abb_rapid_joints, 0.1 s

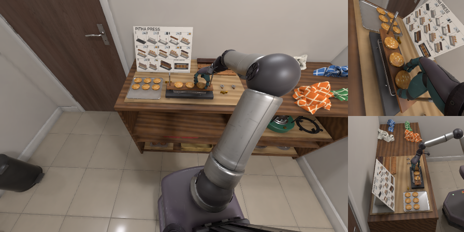R joints 38 35 20 78 25 49 -69, 622 -142 86, 0 0 -100, 84 54 0, 61, tips 15 9 124, 24 85 126, 7 85 125, -10 41 62, -21 40 57. Torso joints 542. Base. Camera 16 140 600, 60 -10 -80, -17 -98 0
MoveAbsJ [37.7,35.4,20.3,78.3,24.9,48.7,-69.3], vmax, fine, tool0;
g_MoveTo 61.4;
Set_thumb [15.1,8.9,124.1];
Set_index [23.7,85.4,125.7];
Set_middle [6.7,85.2,125.2];
Set_ring [-9.6,41.3,62.4];
Set_little [-21.5,40.0,56.8];
Set_torso [541.7];
Set_base [0.0,0.0,0.0];

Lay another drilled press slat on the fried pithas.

MoveAbsJ [37.3,34.7,20.1,77.3,24.6,50.0,-68.2], vmax, fine, tool0;
g_MoveTo 61.9;
Set_thumb [15.2,8.6,124.1];
Set_index [23.6,85.9,125.6];
Set_middle [6.6,85.0,125.2];
Set_ring [-9.6,41.3,64.4];
Set_little [-21.3,39.4,58.1];
